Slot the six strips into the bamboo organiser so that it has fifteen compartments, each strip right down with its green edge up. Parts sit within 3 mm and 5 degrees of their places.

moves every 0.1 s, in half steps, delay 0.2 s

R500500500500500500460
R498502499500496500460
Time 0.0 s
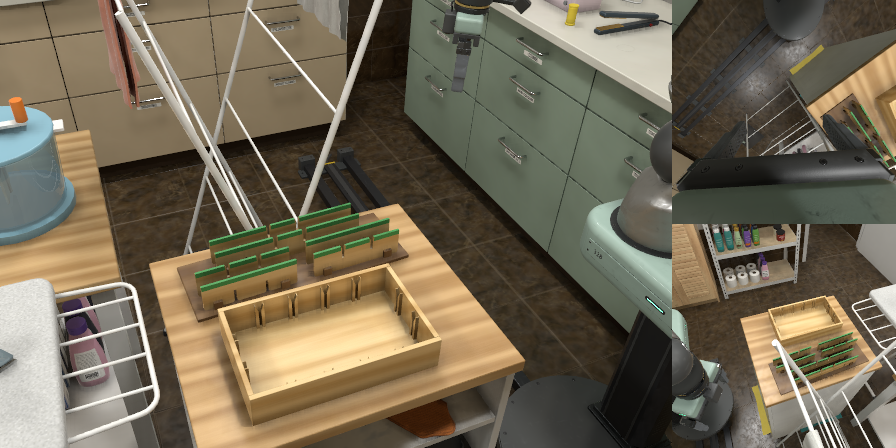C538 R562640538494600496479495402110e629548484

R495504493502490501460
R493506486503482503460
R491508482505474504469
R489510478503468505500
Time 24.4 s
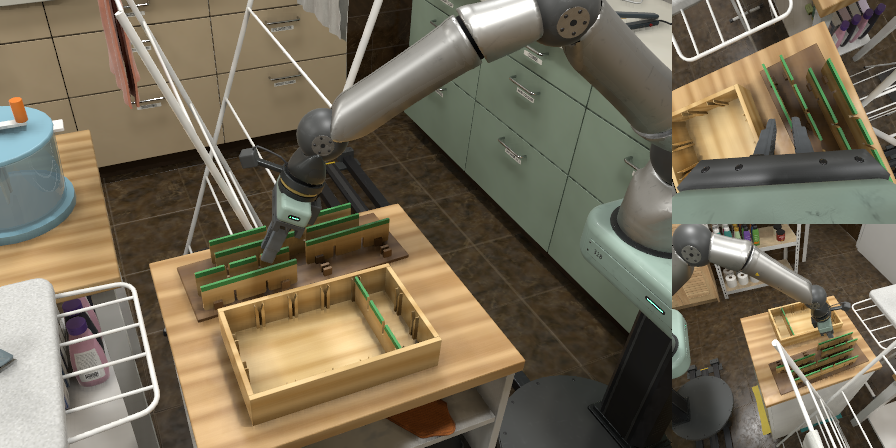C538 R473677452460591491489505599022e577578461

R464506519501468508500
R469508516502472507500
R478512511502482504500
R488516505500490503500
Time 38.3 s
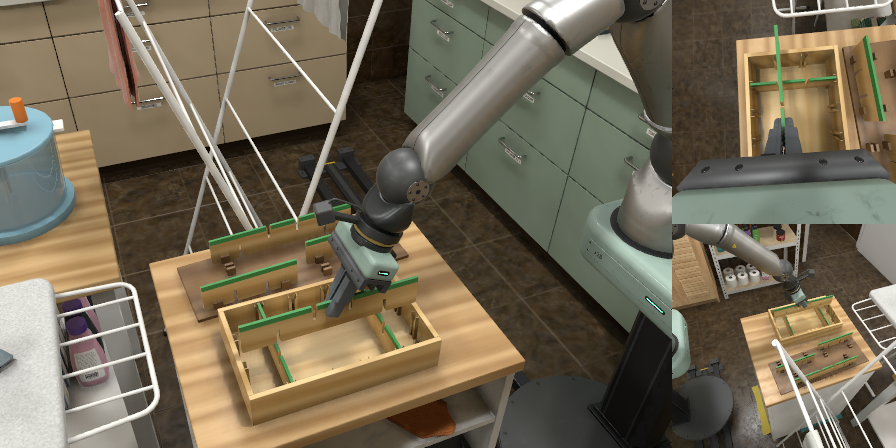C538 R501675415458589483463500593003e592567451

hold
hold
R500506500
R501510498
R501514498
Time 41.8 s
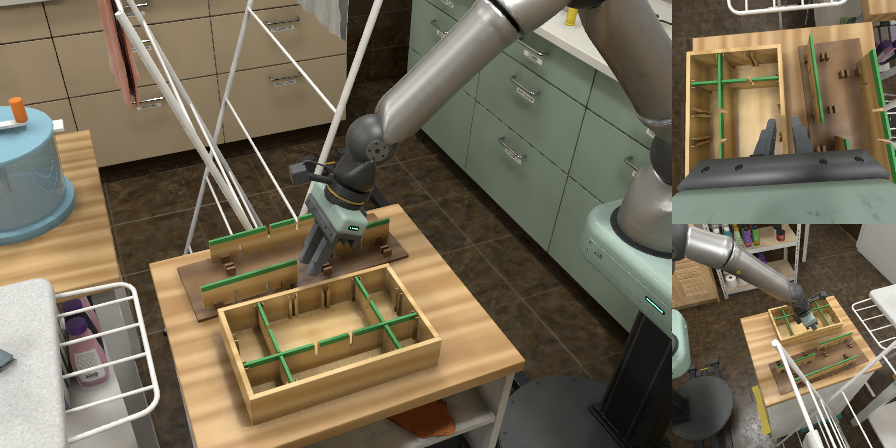C538 R491676445459589482461500592022e585569472

R467504597
R467506597500498500500
R470508590
R476512573500498500500
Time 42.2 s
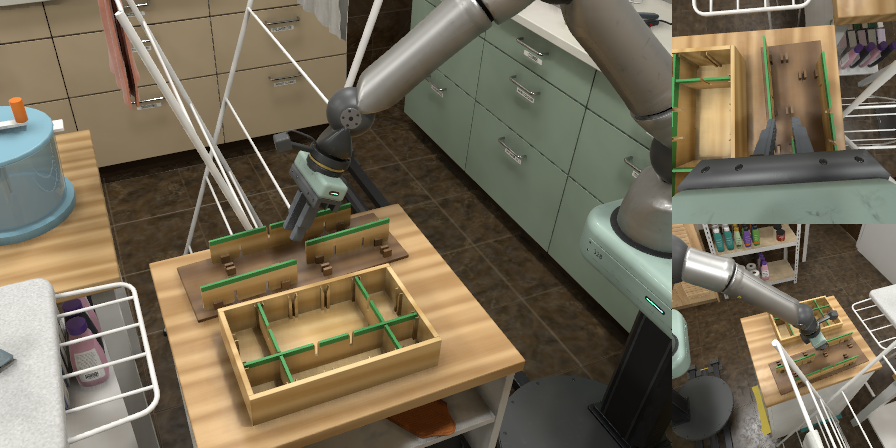C538 R484677467458589482460500592022e582573487

R485516547
R491518526
R497510510
hold
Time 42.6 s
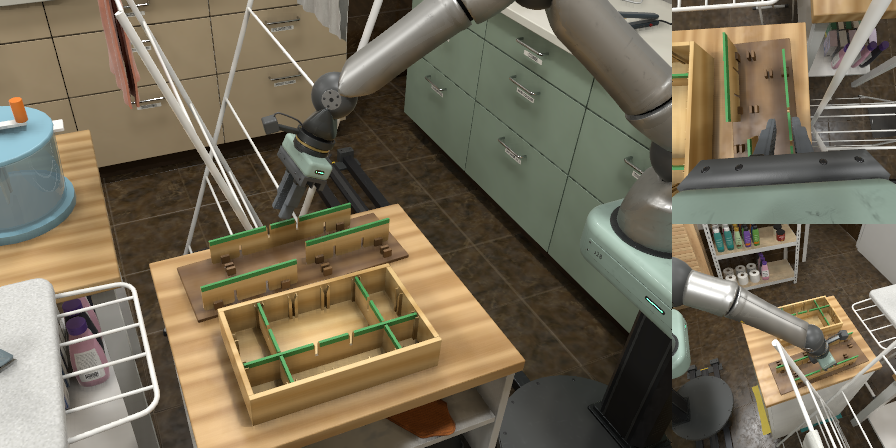C538 R478680483459589481458500591022e578579497

R500500500
hold
R500506500
R500528500
R500548500
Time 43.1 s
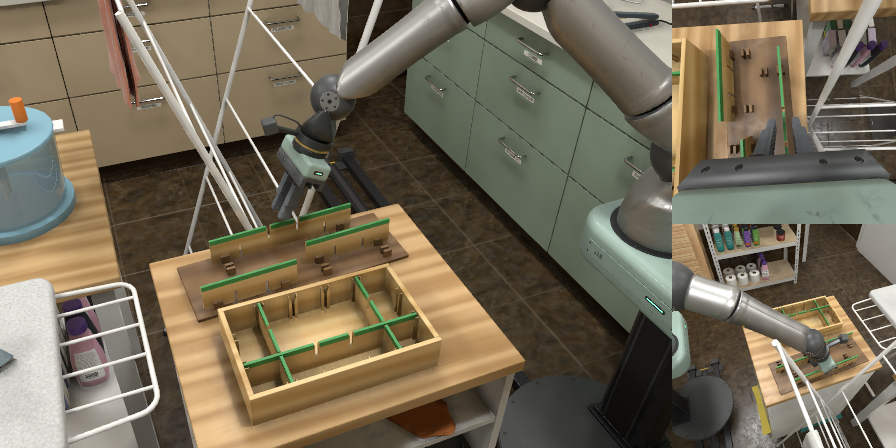C538 R478681484459589481459500591022e578579498

R500548500
R501536498
R501518498
R500506500
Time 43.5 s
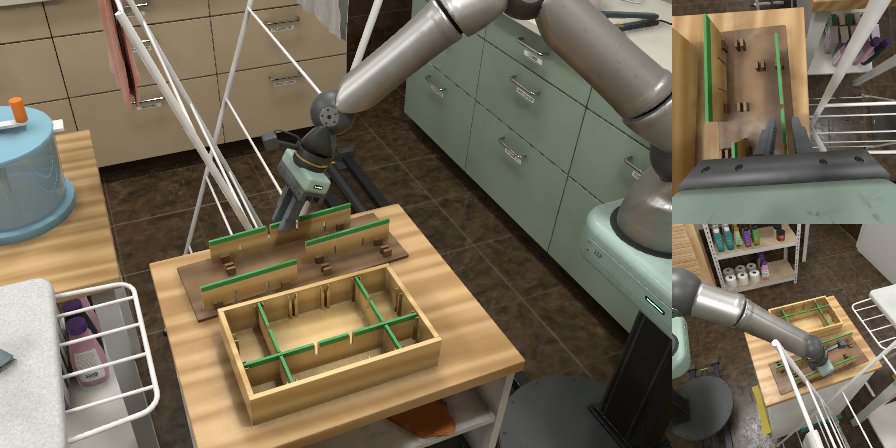C538 R478689484459589481459500591022e575583499

hold
hold
R500500500499500502478
hold
R500500500500500500500
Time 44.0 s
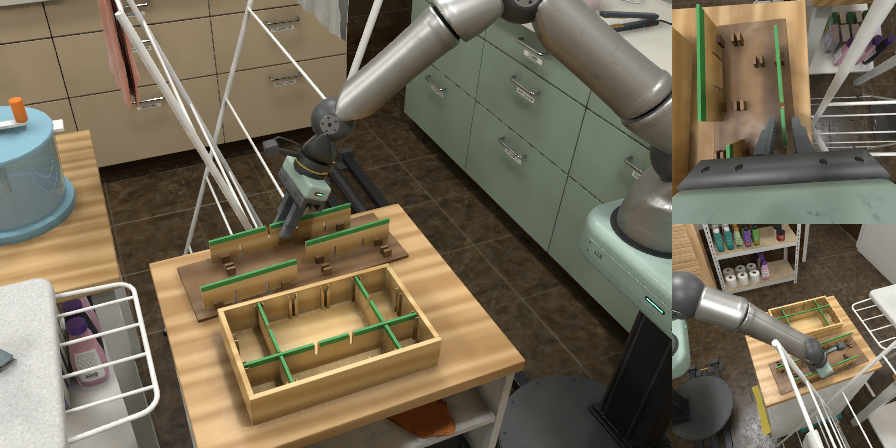C538 R478691484459589481459500591022e575585499

hold
R500488500
R500466500
R501440496
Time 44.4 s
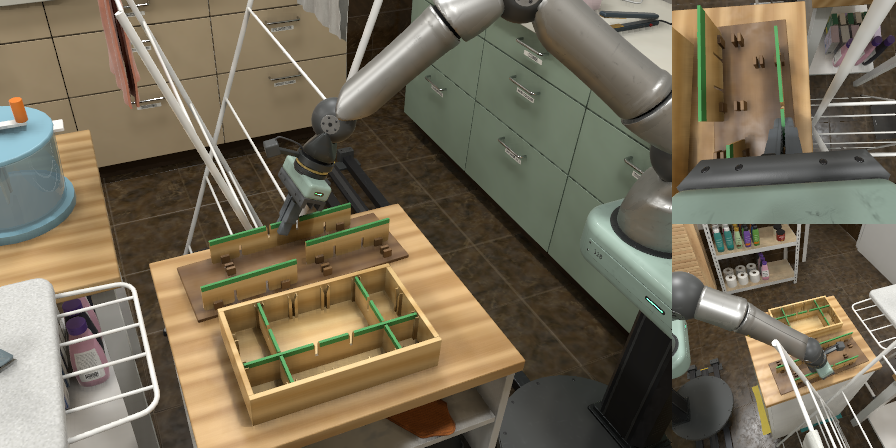C538 R478691484458589481459500591003e575584499

R503418490
R511422465
R523446431
R529472408501502498500
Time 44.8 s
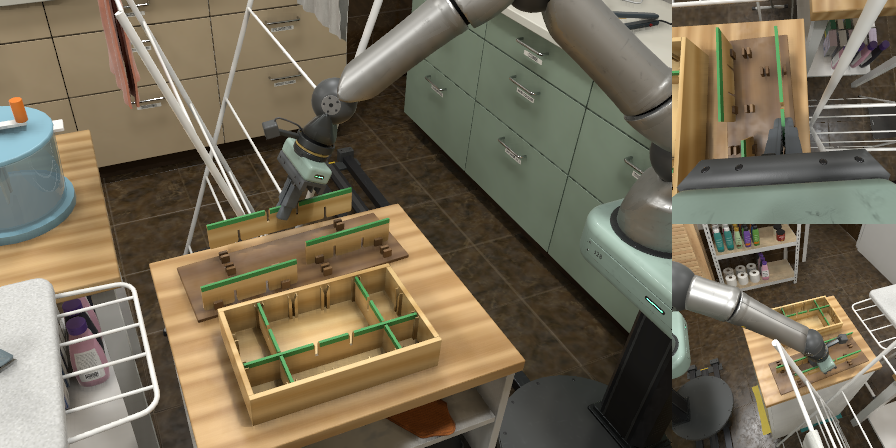C538 R478677482458589481459500591003e581576495

R531486399501504498500
R531494396
R531500396500502500500
R531504396500502500500
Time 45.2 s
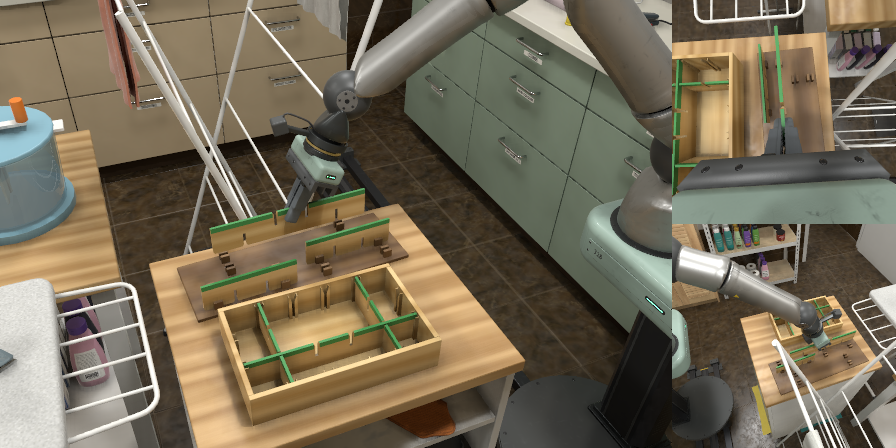C538 R485671462458589482460500592003e585569482

R533506397500502500500
R532508405500504500500
R526512415
R519516436
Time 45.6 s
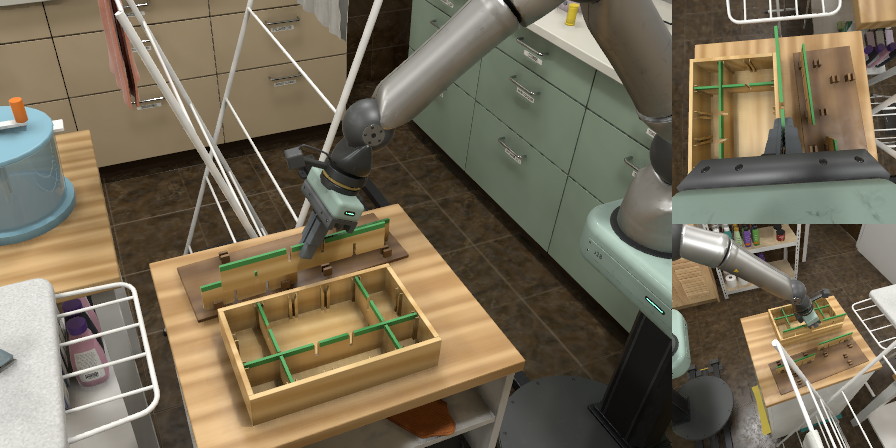C538 R492672439458589483462500592003e588567467

R512520463
R506516484
R501508496
hold
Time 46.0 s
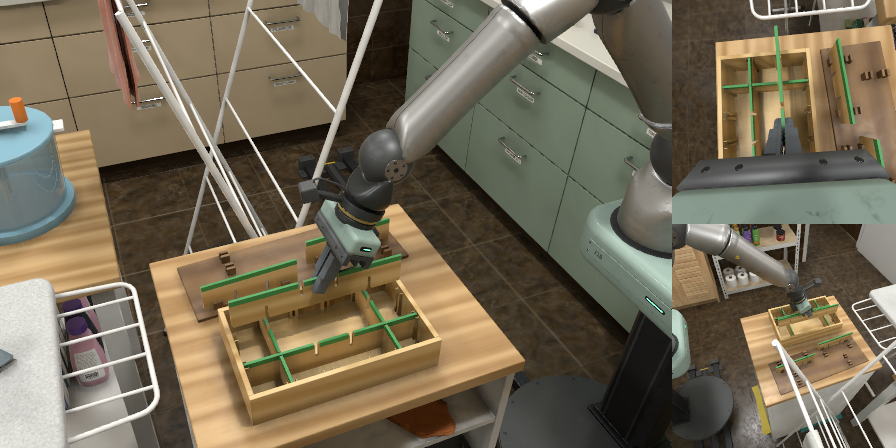C538 R496675428458589483463500593003e588567461

hold
R500504500
R501510498
R501516498
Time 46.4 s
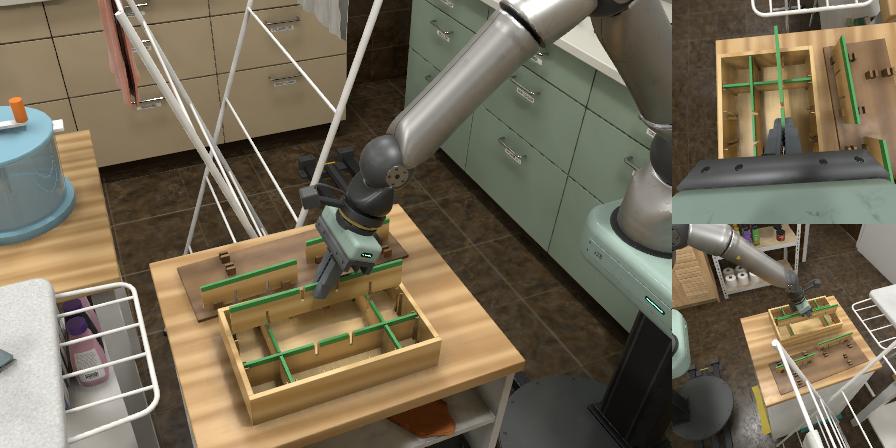C538 R496676427458589483463500593003e588568460

R500518500500502500500
R500522500
R500528500
R500532500
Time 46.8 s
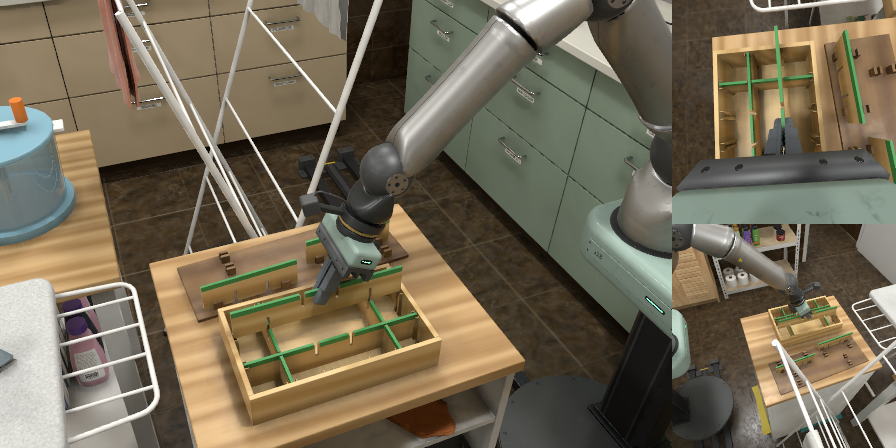C538 R496680427458589483464500593003e587569460

R500534500
R500534500
R500532500
R502526501
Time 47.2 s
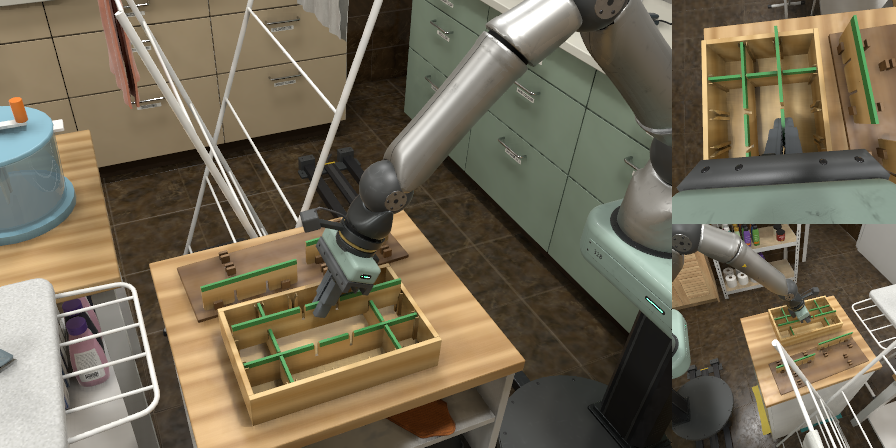C538 R496688427458589483464500593003e583573458

R500520500
R500510500
hold
hold
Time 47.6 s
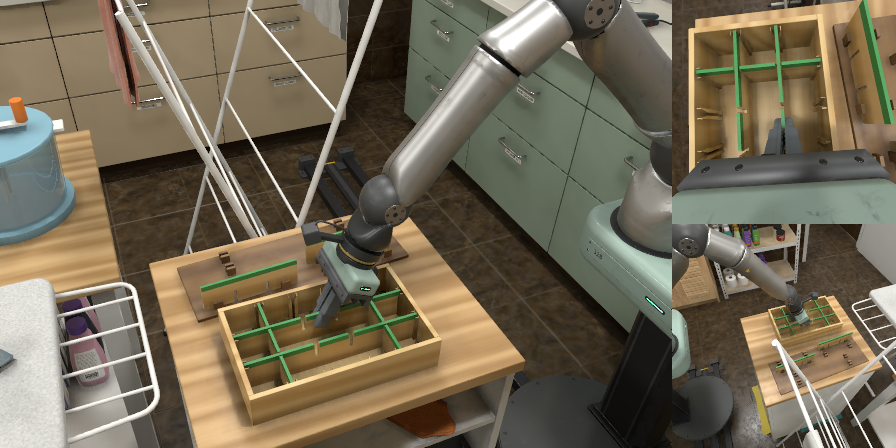C538 R496692427457589483464500593003e581575458

R500504500500500500519
hold
R500502500
hold
hold
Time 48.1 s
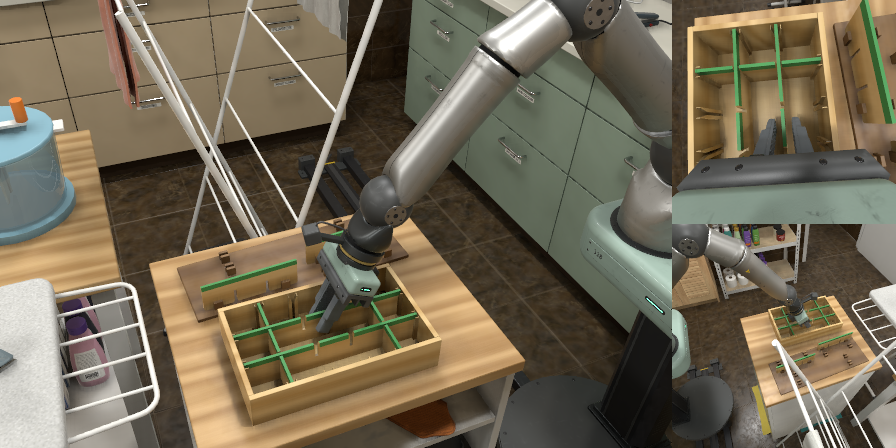C538 R496692427457589483464500593022e581575458

hold
R500480500
R497458500
R485438511500498500500
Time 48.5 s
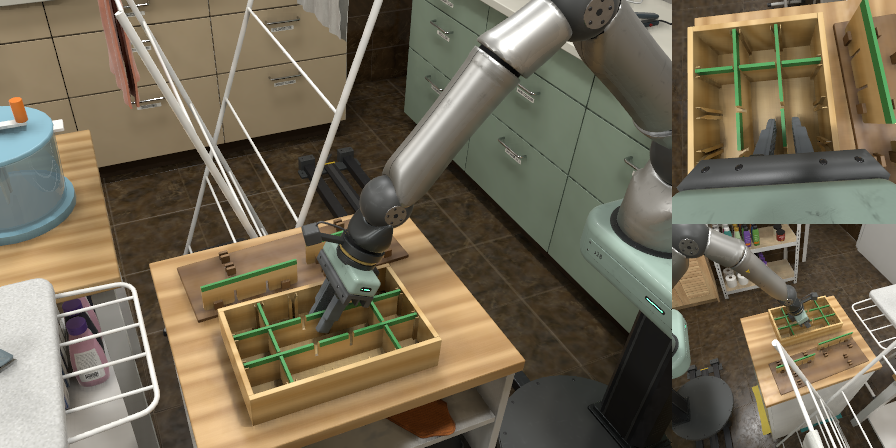C538 R496692427457589483464500593022e581575458

R470434524
R446450541500498500500
R428472553500496500500
R418490562499496502500
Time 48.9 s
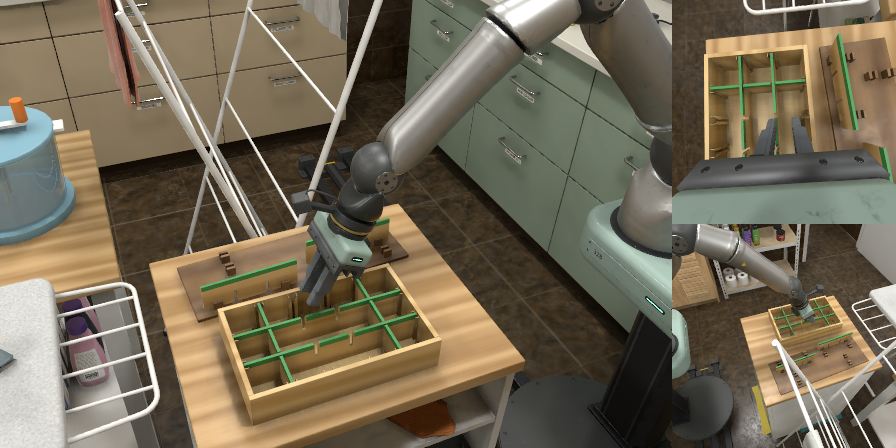C538 R491678431457589483463500593022e584571462

R418498562499496502500
R427508554499496502500
R439514546
R462518531499498502500
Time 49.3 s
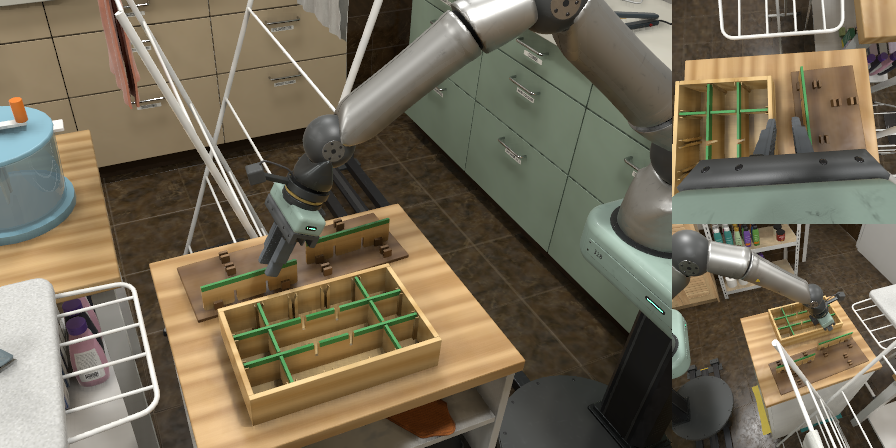C538 R472677445458589481459500591022e574580473

R481520513
R493512505
hold
R500500500
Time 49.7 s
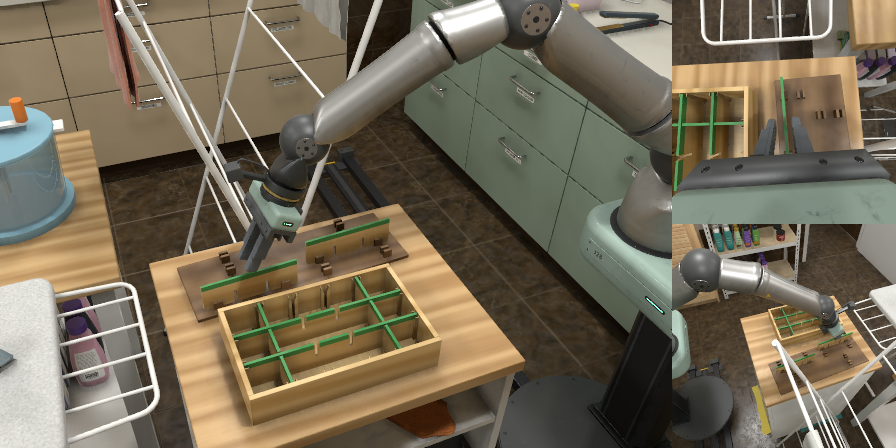C538 R466681449458588480458501591022e570586476

hold
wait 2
R500526500
R500550500
R498552499
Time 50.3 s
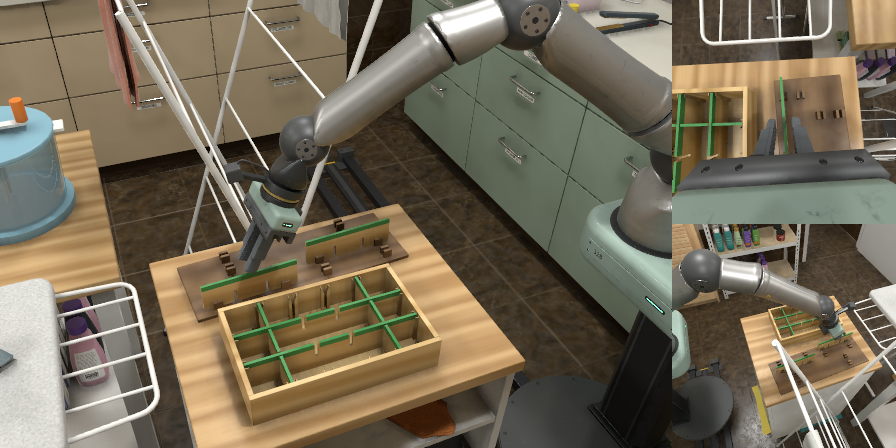C538 R466681449457588480459500591022e569586476

R500536500
R500520500
hold
hold
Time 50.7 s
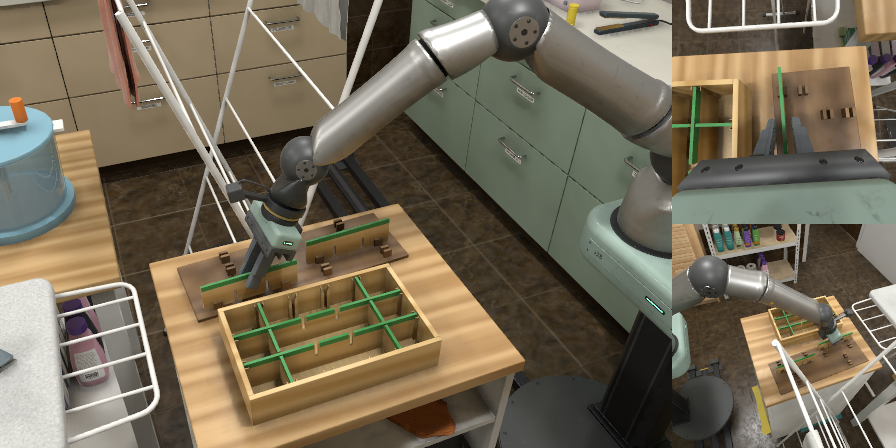C538 R466691449457588480459500591022e566591476

R500498500500500500478
hold
hold
hold
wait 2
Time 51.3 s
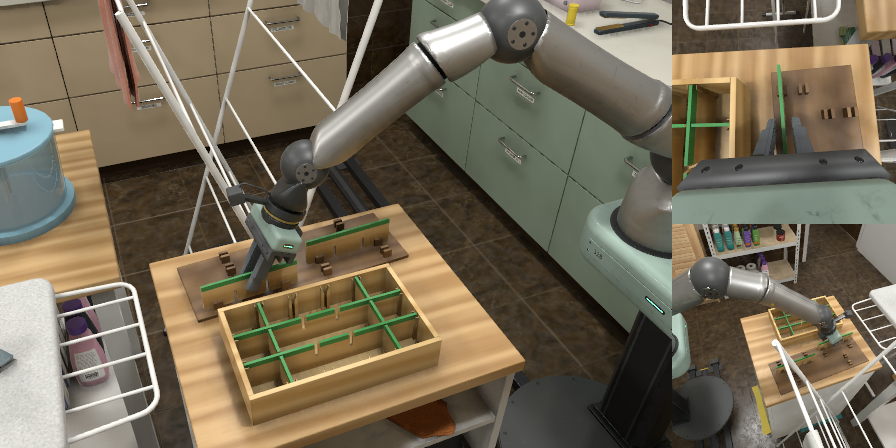C538 R466691449457588480459500591008e566591476

R500496500
R502478501
R501454498
R503430497500504500500
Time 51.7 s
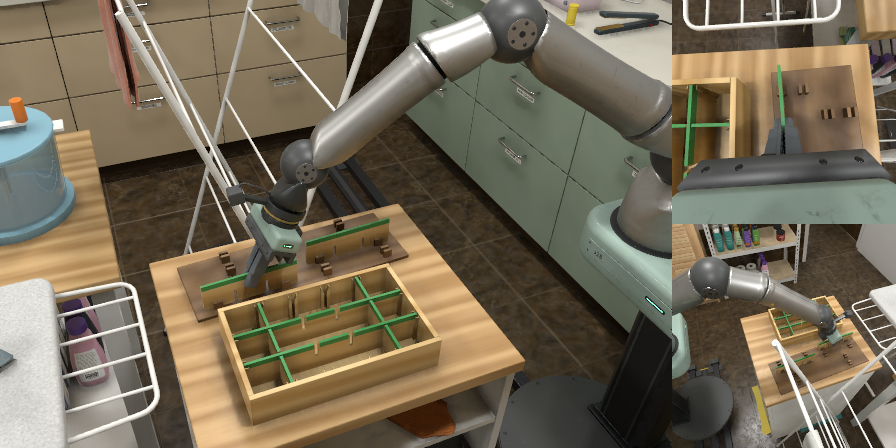C538 R466691449457588480459500591003e566591476

R505420494501510498500
R511438486501522498500
R515464479500532500500
R517482476500538500500
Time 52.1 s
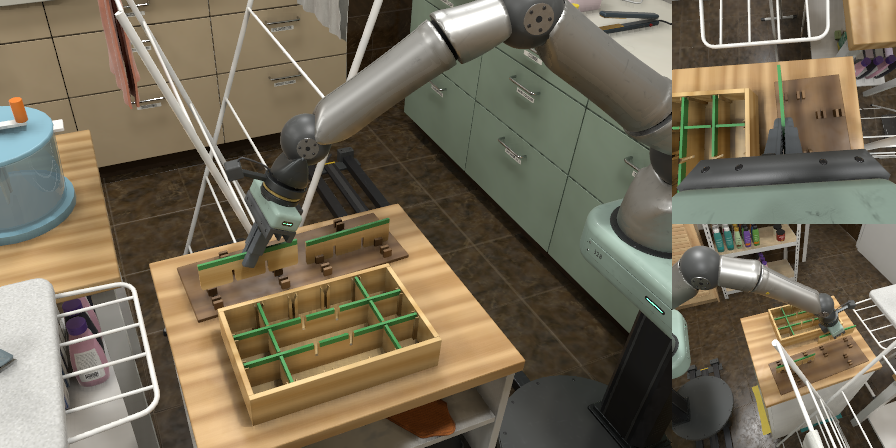C538 R467675448456588483464500593003e573582472

R519488477502538501500
R519494477502538501500
R519494477500538500500
R519498477501538498500
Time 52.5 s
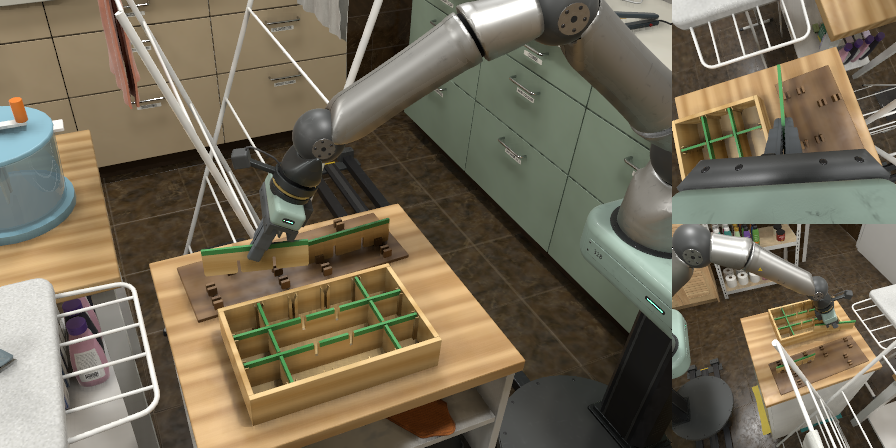C538 R471671443453588496491500600003e578577457

R519498477501538498500
R520500475500538500500
R522500477502536501500
R522502477502536501500
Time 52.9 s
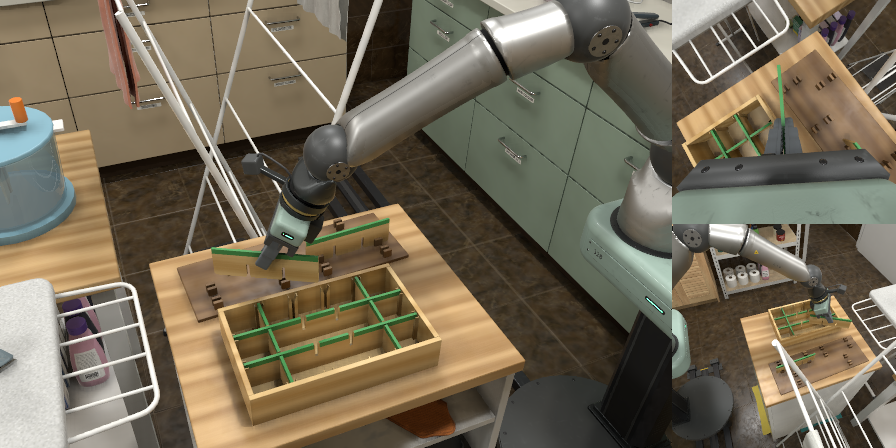C538 R475671438454588509520500598003e583578443

R520502475500538500500
R522502477500538500500
R522502477500538500500
R522502477501538498500
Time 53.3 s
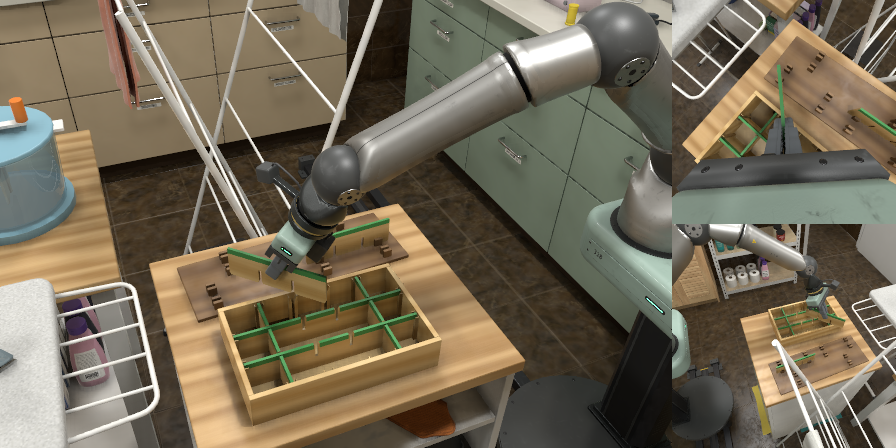C538 R480671433458588520544500590003e586581433

R520502475501536498500
R523504475500538500500
R525506476500538500500
R523506475500536500500
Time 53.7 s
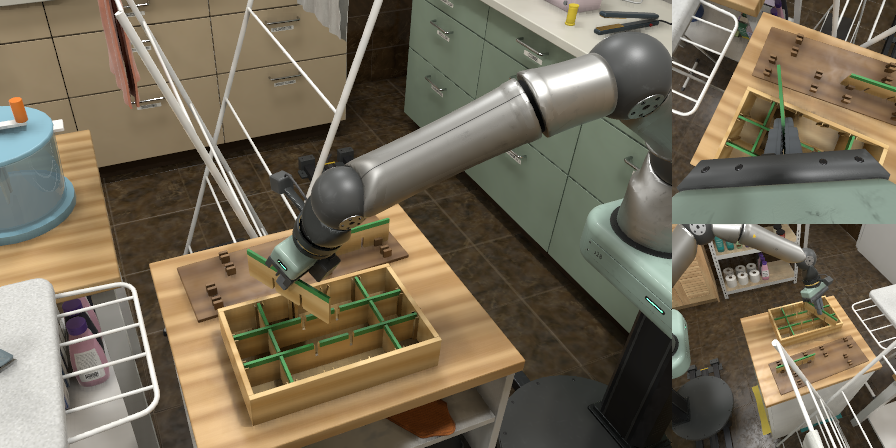C538 R485671427467588533570500571003e588588422

R522508477500536500500
R521510478500534500500
R517512483500528500500
R511516486500518500500
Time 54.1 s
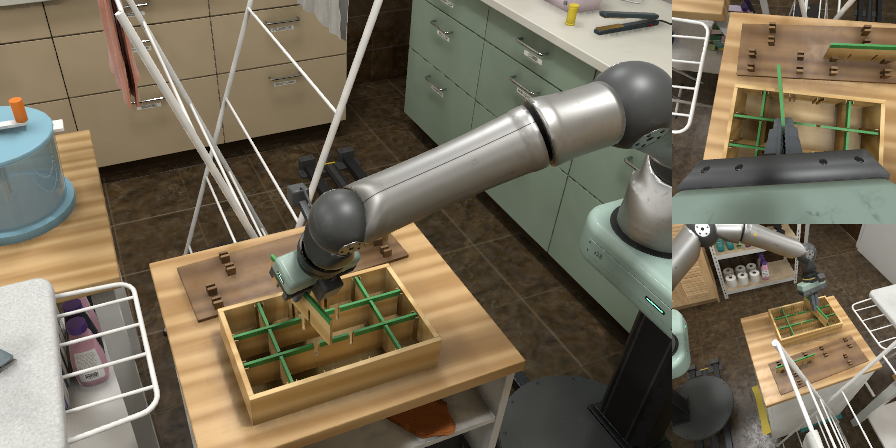C538 R490673422477588541587500549003e588594417

R508516491500512500500
R504510495
hold
hold
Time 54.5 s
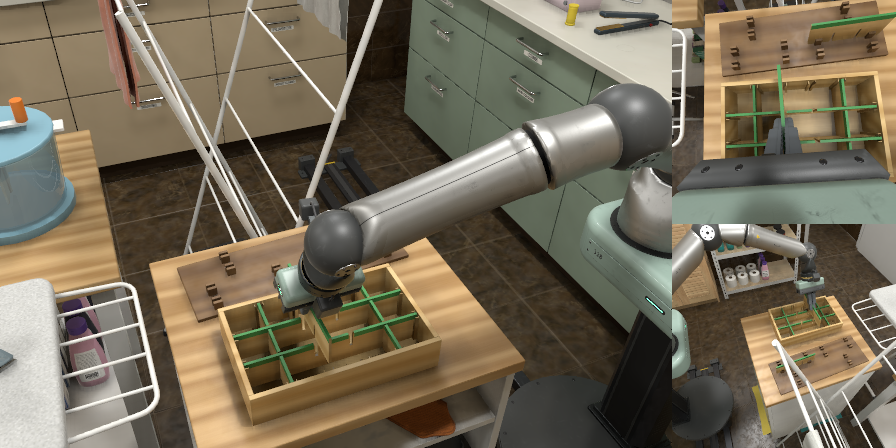C538 R493676420483588544593500537003e587598415

R499506502
R499510502
R500514500
R501518498
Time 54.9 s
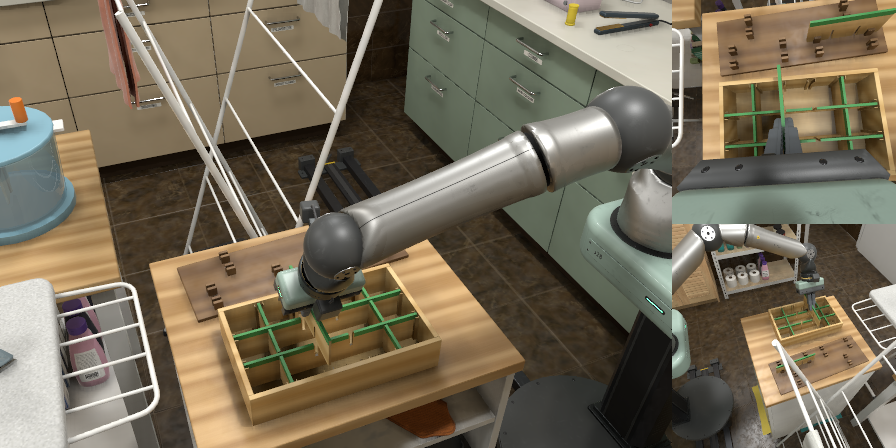C538 R493677420483588544593500537003e587598415

R500524500
R500528500
R500532500
R500534500
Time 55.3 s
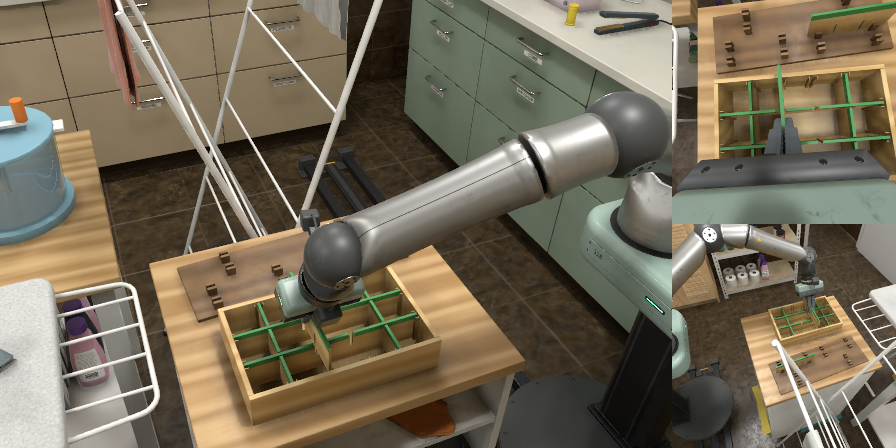C538 R493680420483588544593500537003e586600414

R500534500
R500530500
R500524500
R500520500
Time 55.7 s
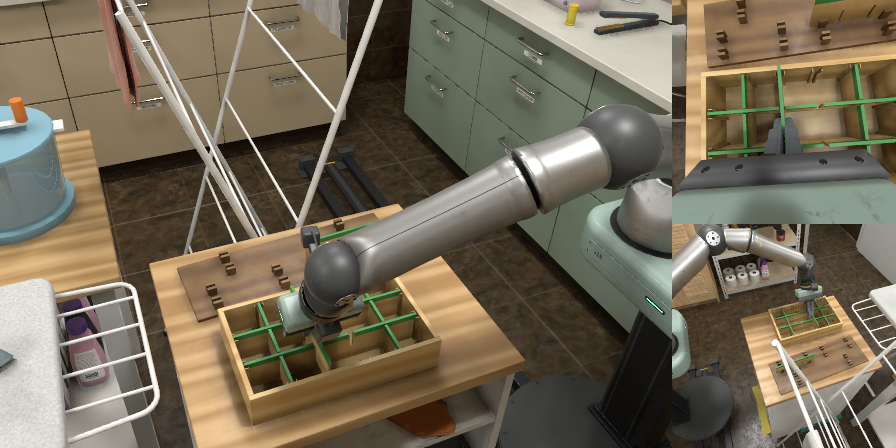C538 R493689420483588544593500537003e585604413

R500512500
hold
hold
R500504500500500500519
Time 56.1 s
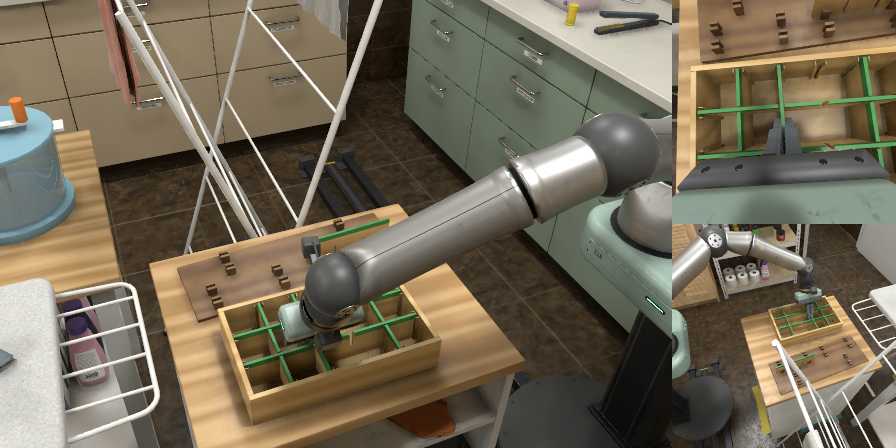C538 R493691420482588544593500537003e584605412

hold
hold
hold
hold
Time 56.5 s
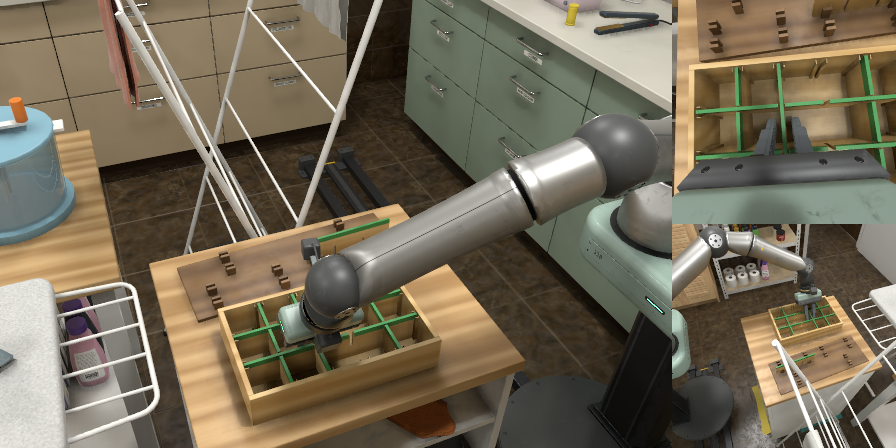C538 R493692420482588544593500537022e584605412

hold
R500480500
R500458503
R503446515500490500500
R506446528500480497500
R508458538498470499500
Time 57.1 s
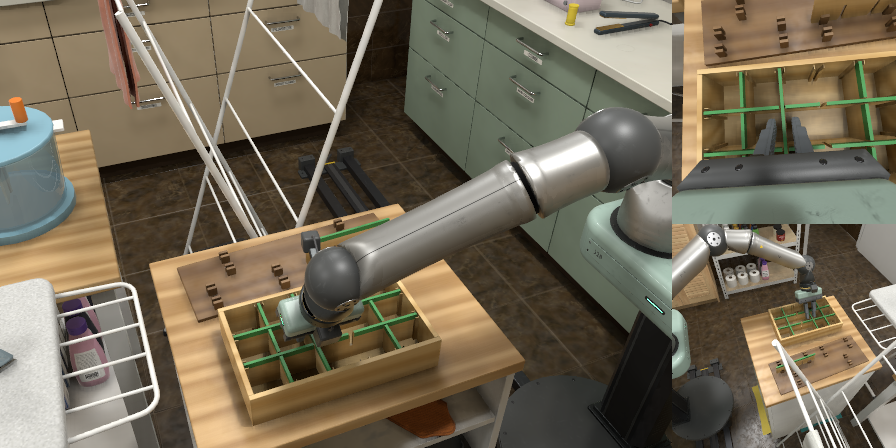C538 R493687420482588544593500537022e585603413

R510474544500466500500
R512484546501464498500
R510490544500464497500
R510494547498464499500
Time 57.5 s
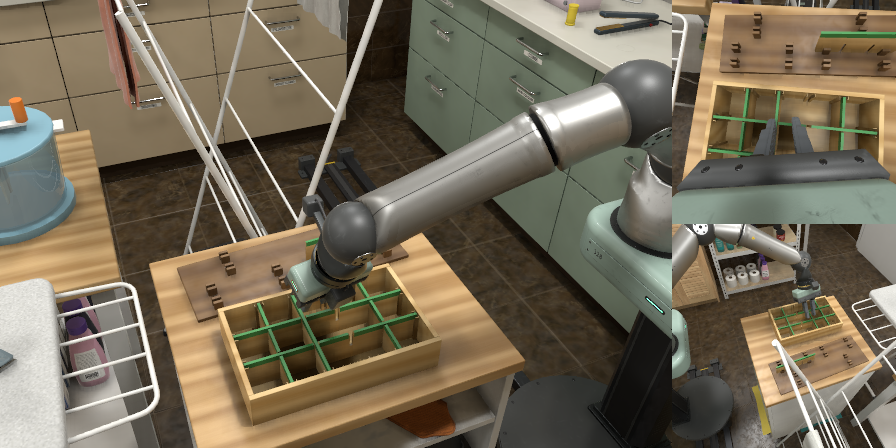C538 R494679428474589539583500555022e591589418

R510494547500464500500
R512496546500464500500
R510498544500464497500
R512498546500464497500
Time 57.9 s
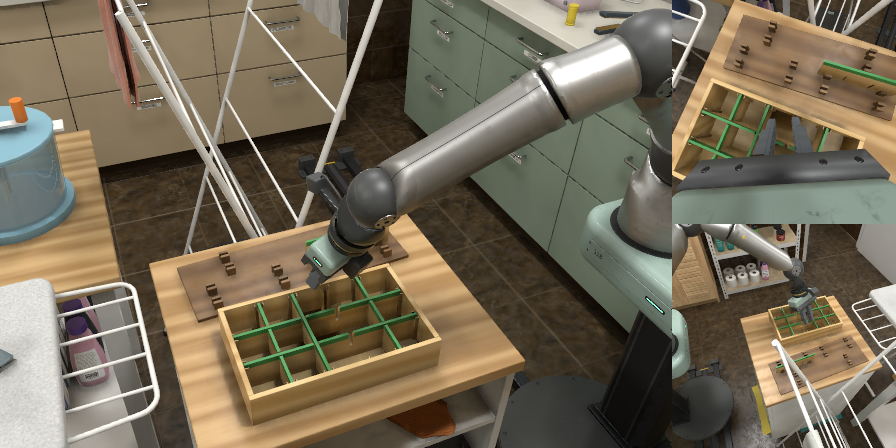C538 R497677439464589529562499579022e595576430

R512498546498464499500
R513500544498464499500
R512500546498464499500
R513500544500464500500
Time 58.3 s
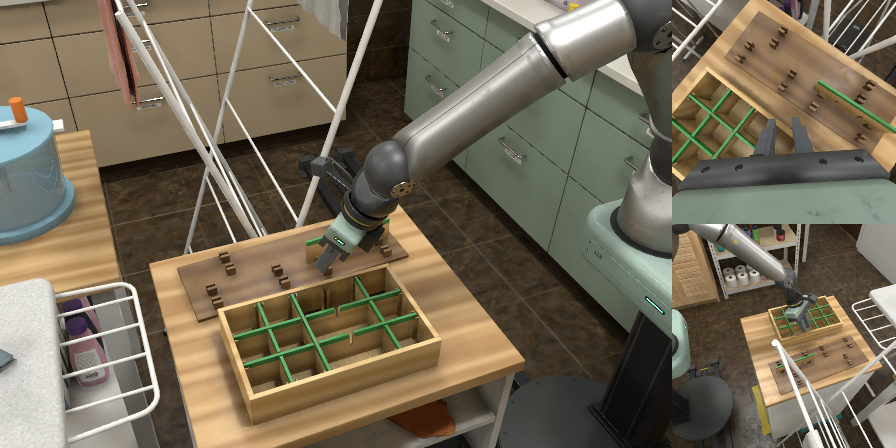C538 R499676448459589519541499591022e595569440

R514500545500464500500
R513502544500464497500
R512500546500464497500
R514502545498464499500
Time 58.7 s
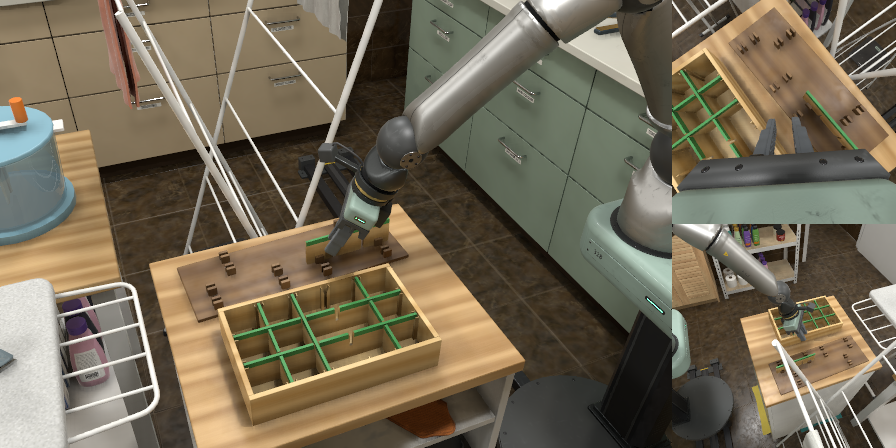C538 R502677458456589507514499599022e595564457

R514502545498464499500
R514504545498464499500
R513506544498464499500
R513508541498468499500
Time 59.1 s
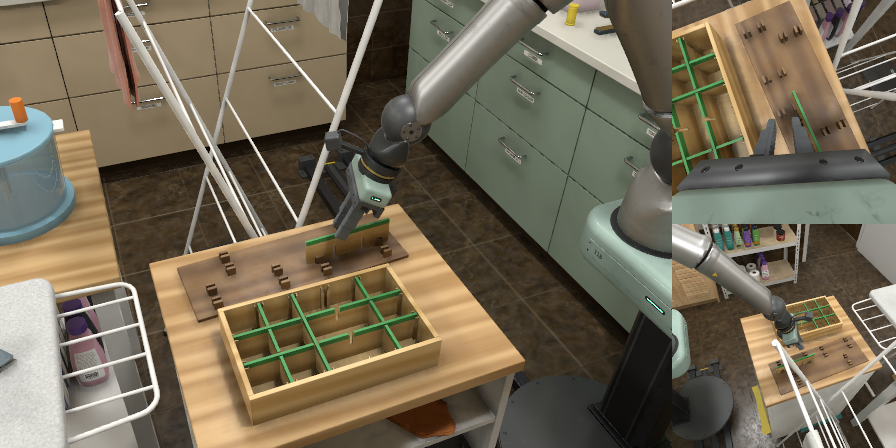C538 R505677468457590495487499599022e595561477

R510510534498472499500
R509512523500480500500
R504516514500490500500
R501510506500496500500
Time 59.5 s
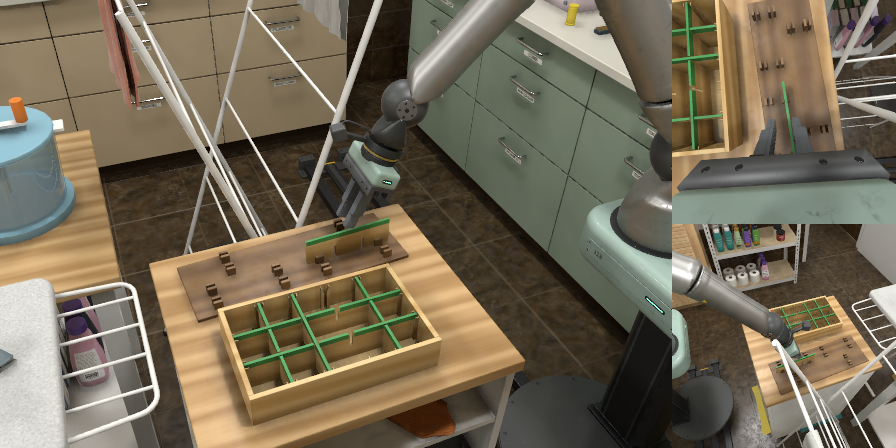C538 R507678476460590484463500593022e596563495

R500504503
hold
hold
R500526500
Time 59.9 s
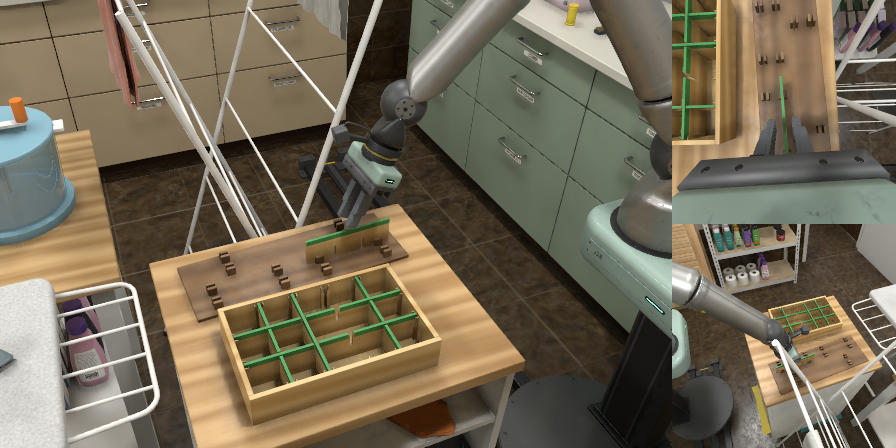C538 R508680478461590482458500591022e596565499

R500552500
R500552500
R500536500
R500518500
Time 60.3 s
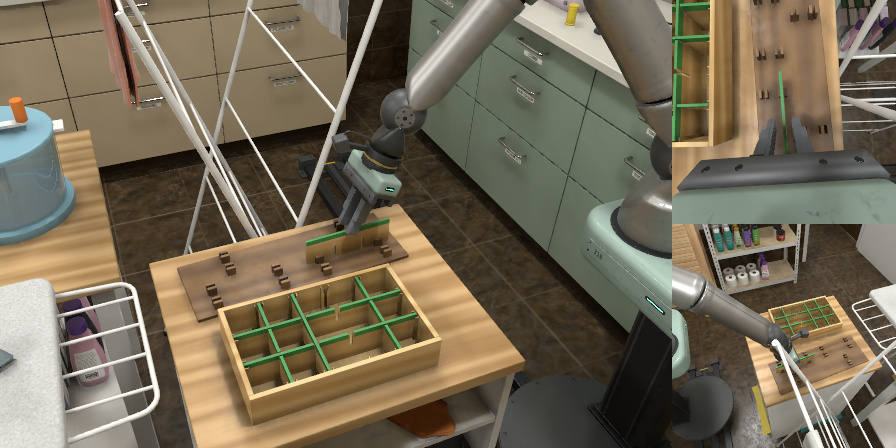C538 R508688478461590482458500591022e591569500

R500506500
hold
hold
R500500500500500500478
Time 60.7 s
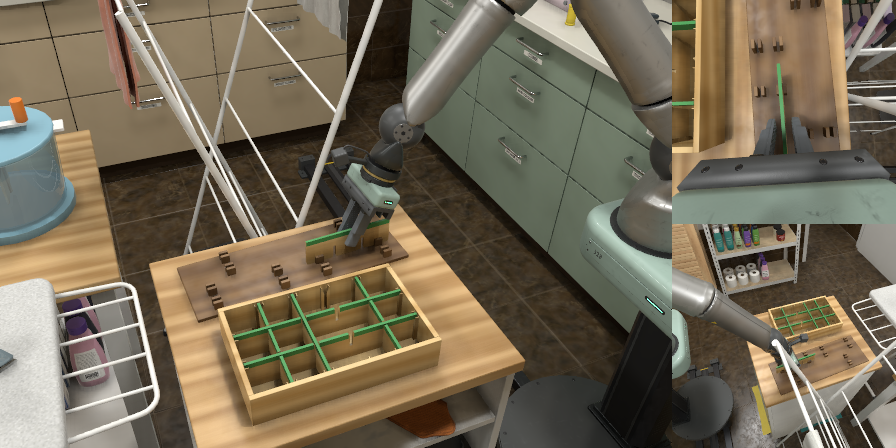C538 R508691478461590482458500591022e589570500

hold
hold
hold
R500496500
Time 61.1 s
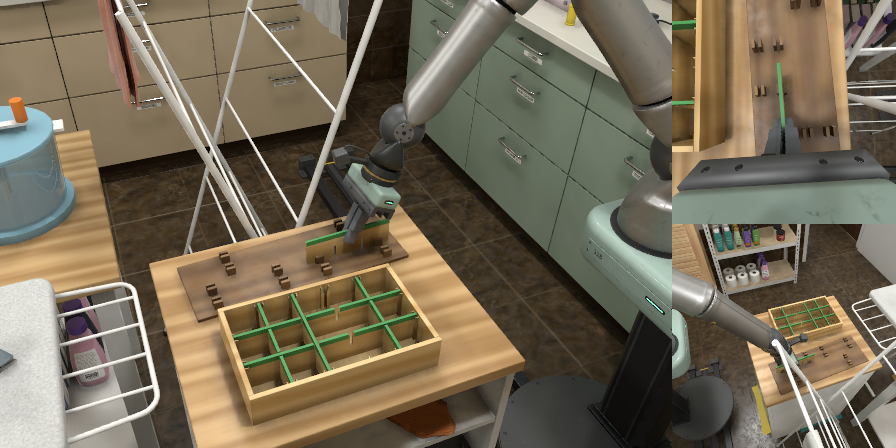C538 R508691478461590482458500591003e589570500

R500476500
R500454500
R499430494500504500500
R497420487498510499500
R497438472498522499500
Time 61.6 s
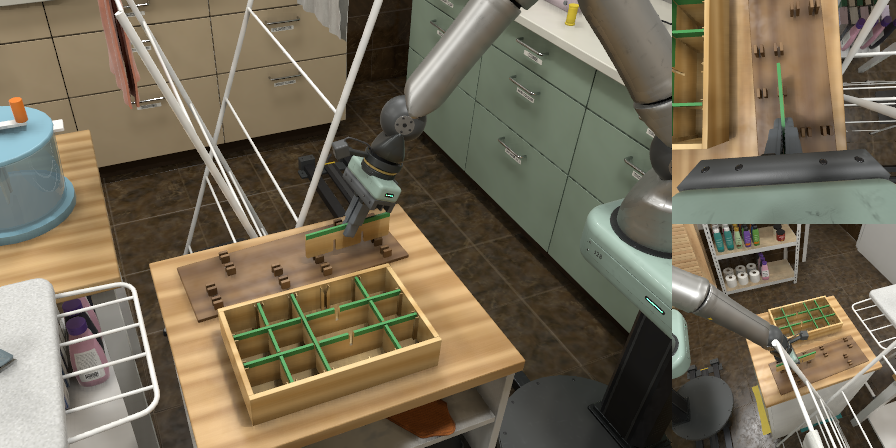C538 R508684478461590483459500591003e595565498

R495466462501532498500
R494482457503538500500
R496486458502538501500
R497492459500538500500
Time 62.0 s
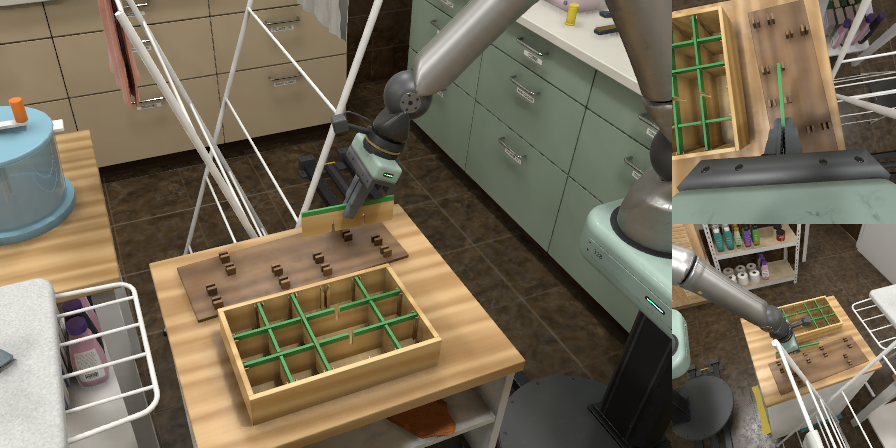C538 R507673473459591488473500596003e599560488

R496496458500538500500
R496496458500538500500
R497496456500538500500
R497500456502538501500
